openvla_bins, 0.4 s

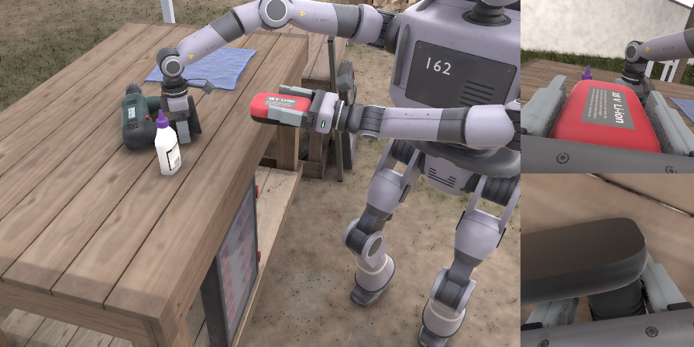R -216 -117 1215, 4 78 63, 24 60 -76, 61. L 42 -158 955, -96 -24 17, 28 -62 74, 82. Camera 697, -2 -77 -63

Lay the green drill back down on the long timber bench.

127 131 131 130 126 131 137 128 128 128 128 128 128 197
